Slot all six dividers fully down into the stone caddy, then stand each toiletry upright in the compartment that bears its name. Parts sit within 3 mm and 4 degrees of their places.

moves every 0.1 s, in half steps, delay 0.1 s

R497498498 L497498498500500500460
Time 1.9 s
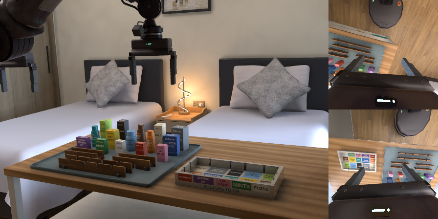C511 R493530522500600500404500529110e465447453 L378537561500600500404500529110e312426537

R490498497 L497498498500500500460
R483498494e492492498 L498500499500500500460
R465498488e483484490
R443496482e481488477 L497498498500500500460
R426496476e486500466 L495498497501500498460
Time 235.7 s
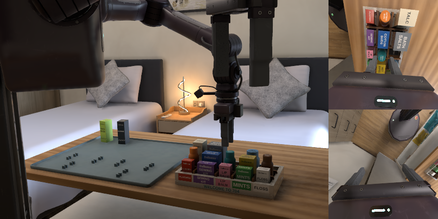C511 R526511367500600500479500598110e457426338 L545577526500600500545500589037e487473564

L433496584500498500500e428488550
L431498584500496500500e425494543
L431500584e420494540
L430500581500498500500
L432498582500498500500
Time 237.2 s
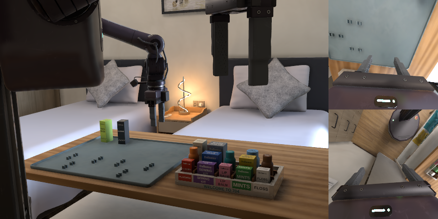C511 R526511368500600500479500598110e458425338 L489576596500600500538500592064e423476578

L432498582
L432498582503498499500e480506495
L433498581502498501500e489508496
L433498581500496500500
L433498581
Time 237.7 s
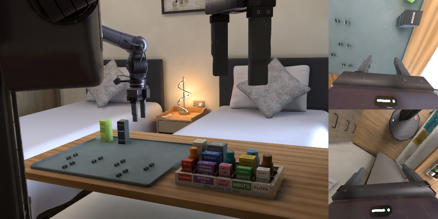C511 R526511368500600500479500598110e458426338 L470576619500600499536501593064e418477577

L435498577502498501500
L443498568502498501500
L454500556
L466506540503498499500
L478508524
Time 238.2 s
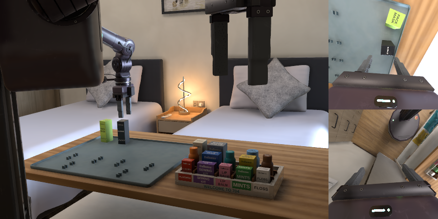C511 R526511368500600500479500598110e458426338 L455577638500600499534500594064e424476578

L487504511
hold
hold
L499498497500500500500
hold
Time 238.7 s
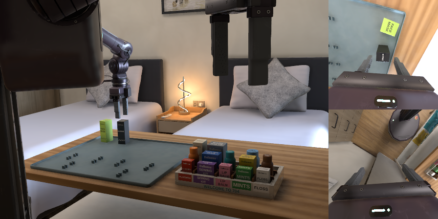C511 R526511368500600500479500598110e458426338 L453578641501600500533500594064e426476579

hold
hold
hold
L499496495
L500496493
hold
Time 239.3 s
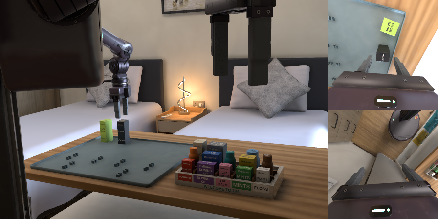C511 R526511368500600500479500598110e458426338 L453578641500600500533500594064e425476579

hold
hold
L499508497
L498518496
L499526497
L499532497
